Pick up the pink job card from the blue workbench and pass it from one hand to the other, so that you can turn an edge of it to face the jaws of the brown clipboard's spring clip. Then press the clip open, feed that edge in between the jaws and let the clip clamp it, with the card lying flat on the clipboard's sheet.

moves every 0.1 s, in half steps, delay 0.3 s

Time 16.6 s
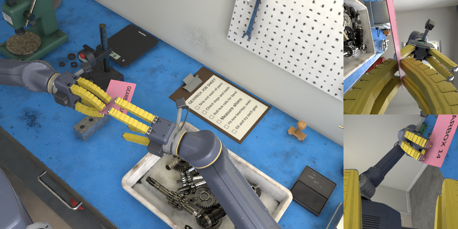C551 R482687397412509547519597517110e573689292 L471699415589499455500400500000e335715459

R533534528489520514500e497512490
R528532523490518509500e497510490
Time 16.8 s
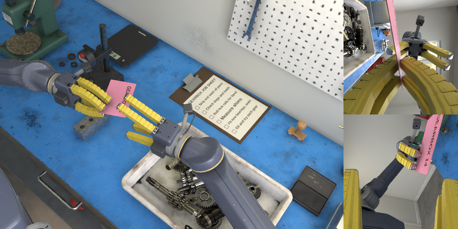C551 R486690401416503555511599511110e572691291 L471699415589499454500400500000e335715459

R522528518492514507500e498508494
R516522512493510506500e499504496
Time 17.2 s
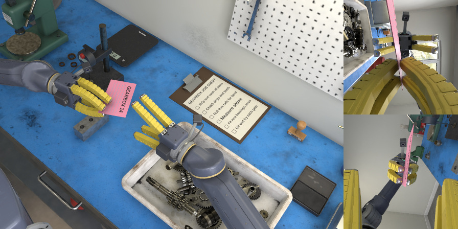C551 R493698408425500566501600502110e571694289 L471699415589499454500400500000e335715459

hold
hold
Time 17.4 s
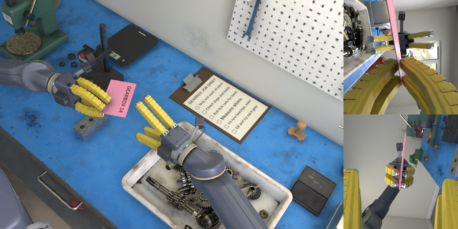C551 R494699408427500568500600500110e571694289 L471699415589499454500400500000e335715459

hold
R492500509500500500460
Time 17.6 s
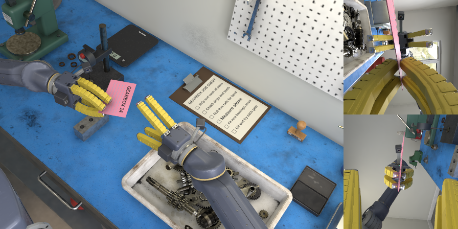C551 R495700408427500569500600500110e571694288 L471699415589499454500400500000e335715459

R480500518500500500460
R471500528500500500460
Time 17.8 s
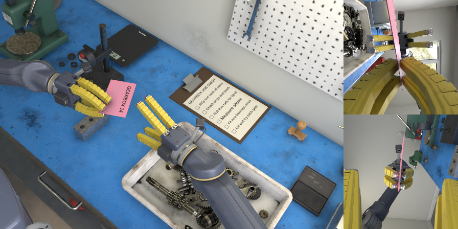C551 R495699408428500569500600500110e571694288 L471699415589499454500400500000e335715459

R464500534
R461500537500500500460
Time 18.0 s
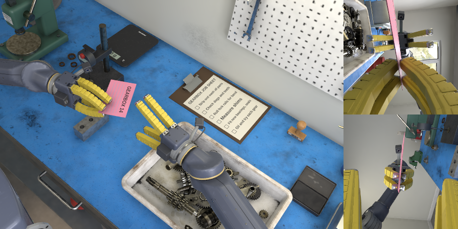C551 R493700410428500569500600500110e571694289 L471699415589499454500400500000e335715459

R462500534500500500460
R469500528500500500460
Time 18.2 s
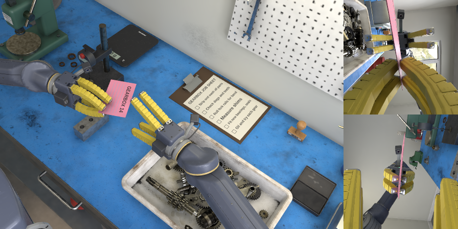C551 R490700413427500569500600500101e571695293 L471699415589499454500400500000e335715459

R477500521500500500460
R489500512500500500464
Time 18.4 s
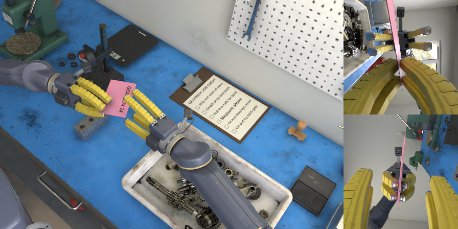C551 R486699417427500569500600500076e570696299 L471699415589499454500400500000e335715459

R497500503
hold
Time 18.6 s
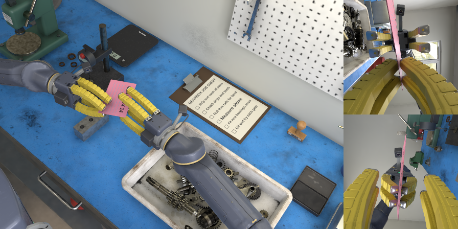C551 R482700420427500569500600500062e570696304 L471699415589499454500400500000e335715459

R500500500500502500468
hold
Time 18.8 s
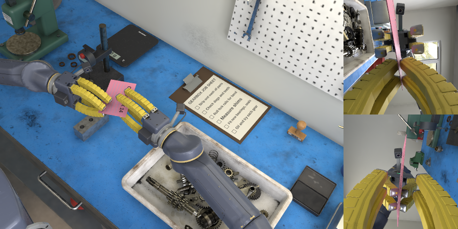C551 R481700421427500568500600500036e569696306 L471699415589499454500400500000e335715459

hold
hold
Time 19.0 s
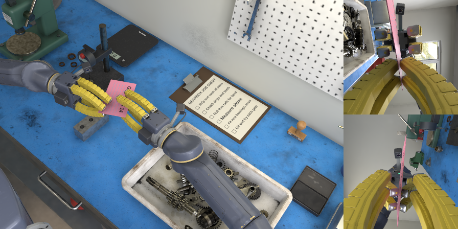C551 R481700421427500569500600500026e569696306 L471699415589499454500400500000e335715459

hold
hold
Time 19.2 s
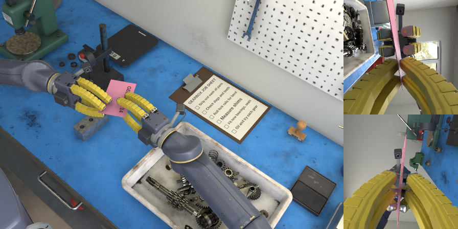C551 R481700421428500569500600500001e569696306 L471699415589499454500400500000e335715459

L500500500501500502530
hold
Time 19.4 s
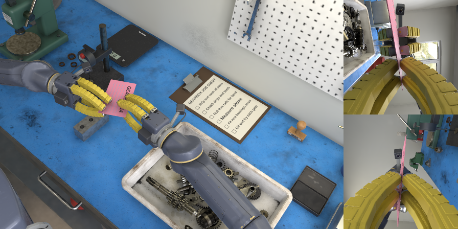C551 R481700421428500569500600500000e569696306 L471699415589499454500400500000e335715459

hold
hold
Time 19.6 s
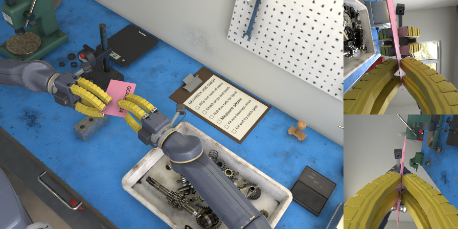C551 R481700421428500569500600500000e569696306 L471699415589500455500400500000e335714459

hold
hold
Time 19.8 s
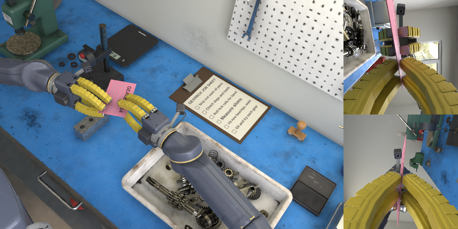C551 R482700421428500569500600500000e569696306 L471699415589500455500400500000e335714459

hold
hold
